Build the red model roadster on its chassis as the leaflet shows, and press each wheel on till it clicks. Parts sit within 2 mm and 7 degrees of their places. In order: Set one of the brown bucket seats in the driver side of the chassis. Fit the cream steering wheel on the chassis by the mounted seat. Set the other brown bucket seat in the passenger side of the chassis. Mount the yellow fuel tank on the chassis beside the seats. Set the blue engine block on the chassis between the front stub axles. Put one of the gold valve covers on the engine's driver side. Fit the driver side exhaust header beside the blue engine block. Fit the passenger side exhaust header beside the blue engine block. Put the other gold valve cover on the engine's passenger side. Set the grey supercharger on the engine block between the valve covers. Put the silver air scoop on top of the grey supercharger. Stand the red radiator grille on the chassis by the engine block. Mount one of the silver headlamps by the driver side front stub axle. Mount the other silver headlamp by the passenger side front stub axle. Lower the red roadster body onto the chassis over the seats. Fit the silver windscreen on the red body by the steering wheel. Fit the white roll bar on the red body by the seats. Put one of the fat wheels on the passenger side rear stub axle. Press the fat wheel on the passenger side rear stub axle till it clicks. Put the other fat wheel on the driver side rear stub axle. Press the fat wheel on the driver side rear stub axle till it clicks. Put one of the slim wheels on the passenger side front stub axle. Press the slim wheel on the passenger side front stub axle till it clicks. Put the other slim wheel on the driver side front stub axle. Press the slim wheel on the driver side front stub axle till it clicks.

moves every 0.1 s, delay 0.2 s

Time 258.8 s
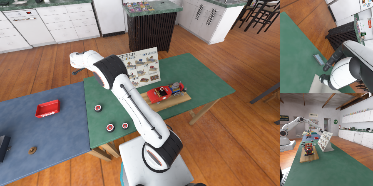C552 R421662434544589510482498598002t521549677i522583678m509562606r486558594l470556585e472569326

R502510525507501504500
R504508514504501502500
R504504506
R503501502
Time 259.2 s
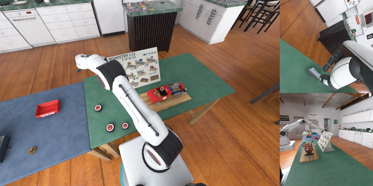C552 R420667446539591517488486598002t521549677i522584678m509562606r486557594l470556585e470576331

hold
hold
hold
hold
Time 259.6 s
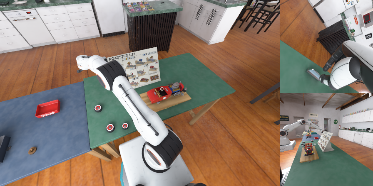C552 R420667446539590518487486598002t521549677i522584678m509562606r486557594l470556585e471577331

R503498500
hold
hold
hold
R501506499501499501500
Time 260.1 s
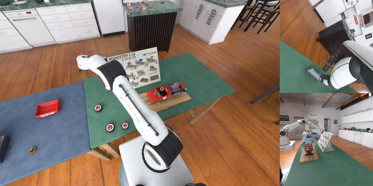C552 R420667446539590518487486598002t521549677i522584678m509562606r486557594l470556585e471576331

R501514499
R502517499
R501514500t500504500i500498500
R501509500t500506500i500496500
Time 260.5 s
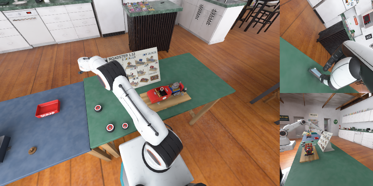C552 R420673446538591519487485598002t521549677i522584678m509562606r486557594l470556585e470578332

R501504499t500506500
Rt500506500i500495500
Rt500505500i500496500
Ri500495500
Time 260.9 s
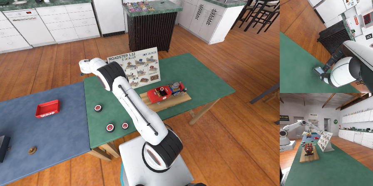C552 R420675446538591519487485598000t521556677i523580678m509562606r486557594l470556585e470579332

Rt500502499i500499499
Rt501505498i501495498m500500498r500500498l500500499
Rt501509497i501492497m500499495r500500496l500500496
Rt501510497i502490497r500500496l501500496
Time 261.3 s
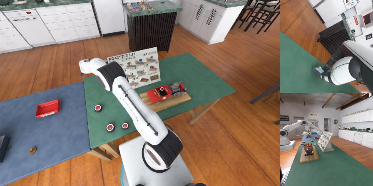C552 R420675446538591519487485598000t521558677i523578678m509562605r486557594l470556584e470579332

Rm500500495r500500496l501501496
R502498499m500500495r500500496l501501496
R502491493502502497500r500500496
R501483484504503495500m500500496r500501496l500501497
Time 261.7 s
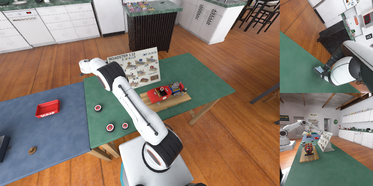C552 R421675446538590519487485598000t521559677i524577678m509562598r486557587l470557578e470579332

R498475468507506493500m500500496r500501496l500501497
R499470455508509492500
R497468446507510493500m500500496r499501496l500501497
R498468443505510495500
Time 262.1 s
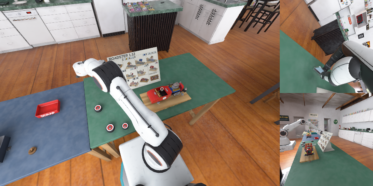C552 R420666434547585524493477597000t521559677i524577678m509562594r486558583l470558575e467572324

R500470442501506492500m500501497r499501497l500501498
R504471441498501487500m500502498r500502498
R510472442495495478500
R517473445492490471500
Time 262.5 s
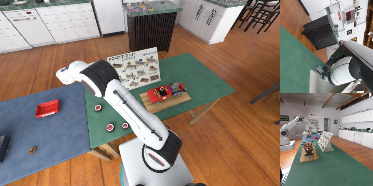C552 R421652409558578524497473596000t521559677i524577678m509563590r486559580l469559573e467562311

R527474453490488468500
R537475462491491469500
R550481473494500479500
R559487481497511492500
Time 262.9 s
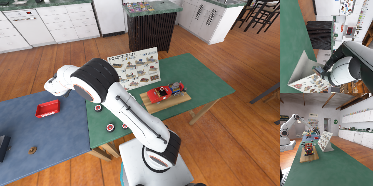C552 R435639388583547528473491596000t521559677i524577678m509564589r486560579l469559572e471553301

R565492488502521505500
R566497491506528514500
R565499494509532518500
R563499496512533518500
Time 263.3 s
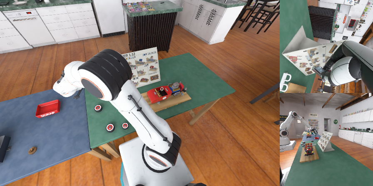C552 R459637382584554508499487599000t521559677i524577678m509564589r486560579l469559572e482545299

R563499499513533517500
R565498501513533516500
R568497502512533514500
R570496503512531512500
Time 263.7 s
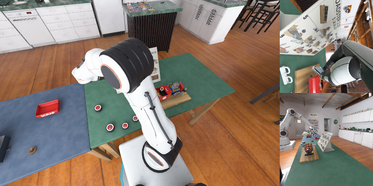C552 R485638381563576484549477584000t521559677i524577678m509564589r486560579l469559572e495540301

R570496504510527509500
R571496504508524507500
R569499503506520506500
R567503502505516505500
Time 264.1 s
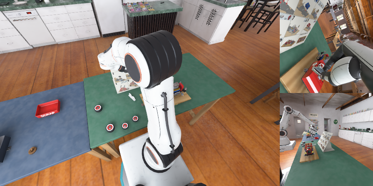C552 R513638382540588474582478552000t521559677i524577678m509564589r486560579l469559572e508536299

R560507501503512503500
R550510500500509502500
R540511499499506501500
R530511499499504501500
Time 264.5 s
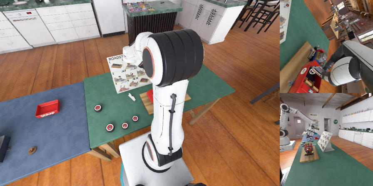C552 R538641382528591469592484534000t521559677i524577678m509564589r486560579l469559572e515535300

R521510499499503500500
R515508500
R508506499t502509497r499501500
R503505499500500500500
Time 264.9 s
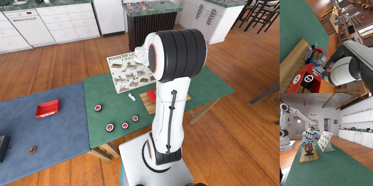C552 R548646382525591466594486530000t521559677i524577678m509564589r486560579l469559572e517536302

R501503499
hold
hold
hold
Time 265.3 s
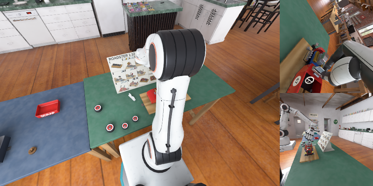C552 R549647382525591466594486530000t522559677i524577678m509564589r485561580l469559572e518536303

hold
hold
R499500499
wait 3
R500500499500499501500
R500501499500498503500
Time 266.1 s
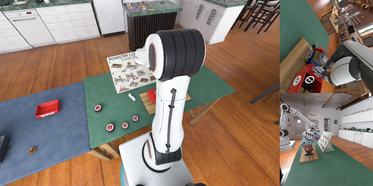C552 R549647382525591466594486530000t522559677i524577678m509564589r485561580l469559572e517536303

R501502498
R501503499
R500504500
R500504500
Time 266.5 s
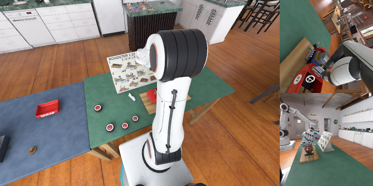C552 R549649382523591466594488532000t522559677i524577678m509564589r485561580l469559572e518536302

R500504499
R500504499
R500504499
R500504500
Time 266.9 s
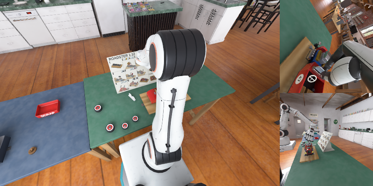C552 R548651382523591467594488532000t522559676i524577678m509564589r485561580l469559572e518536304

R501504499
R501499499
hold
hold
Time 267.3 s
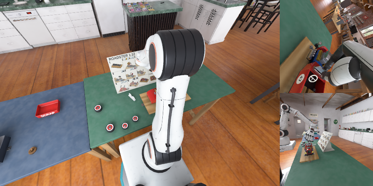C552 R548650382523591467594488532000t521559676i524577678m509564589r485561580l469559572e518536304

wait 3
Rt501505498i500495498
R500499499t500501500i500499500
Rt500499500i500501500
Rt500499500i500502500
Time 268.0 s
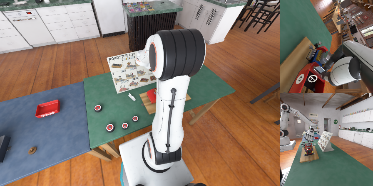C552 R548651382523591467594488532000t521558676i523577678m509564589r485561580l469559572e518536303

R501499500t500498500i500502500
Rt501497500i500503500
Rt500492500i499506500m500500503r500498503l500499502
R500499499t500493500i499505500m500498509r500499505l500499505
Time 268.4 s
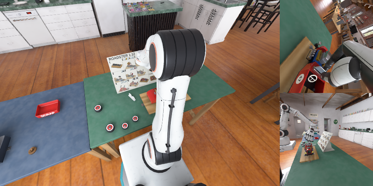C552 R549650382523591467594488532000t521556677i524579678m509564589r485561580l469559572e518536303

Rt500495500i499503500m500499506r501496507l502496506
R499495499500500501500m500499509r500498508l501498507
R498484499m500500508r500499507l500500504
R493477499502503501500t500496500i499504500r500501505l501500505
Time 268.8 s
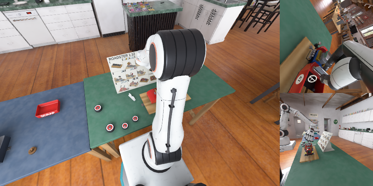C552 R548650381523591466594489532003t521549677i523584678m509562598r486557588l469555579e518536303

R479479498505507501500t500490500i499509500r500500503l501500502
R464487497508513502500t500485500i499514500m499500502r500500502l501500502
R451493497511520504500t500483500i499517500l500500501
R443499496512525505500t500483500i499518500
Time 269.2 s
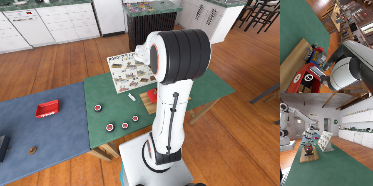C552 R542642381519594470596488524012t521543677i522590678m509562605r486557593l470556583e517535299

R438504496513530505500t501482500i500518500
R437510496513533504500t500482500i500517500
R437516495512534503500t500488500
R439523495509534503500
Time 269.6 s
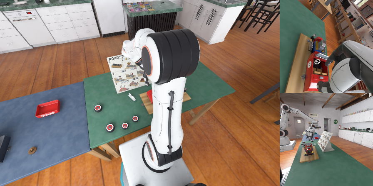C552 R513643381503599488597494477050t521518677i521616678m508562606r486557593l469556584e511537304

R445529496506531502500
R453533498504526501500
R464535498503520501500
R477532498502513501500
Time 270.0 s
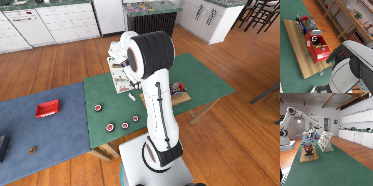C552 R489655380501600499577499436059t521512677i521621678m508562606r486557593l469556584e501545316

R489524498501507501500
R496516498500503502500
R500507499500501502500
hold
